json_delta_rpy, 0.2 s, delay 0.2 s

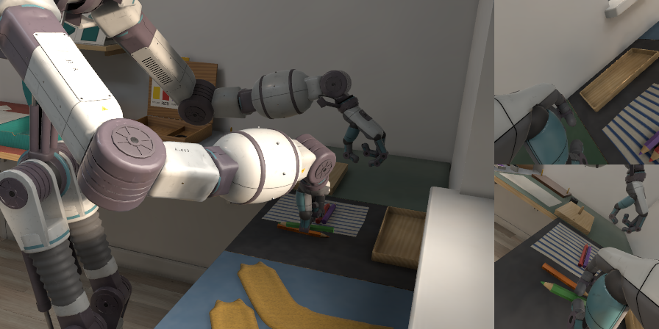R 621 4 43, 0 0 -100, 23 97 0, 0, tips 25 43 133, 28 71 135, 9 55 81. L 759 323 116, 0 1 -100, -93 38 0, 14, tips 24 -34 133, 26 -83 135, 8 -54 93. Base. Camera 648 -1210 622, -14 93 -33, 99 16 3

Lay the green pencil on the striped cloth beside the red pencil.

{"right": {"position": {"x": 3.9, "y": 31.7, "z": 0.6}, "rotation": {"roll": -0.1, "pitch": 0.5, "yaw": -14.8}}}
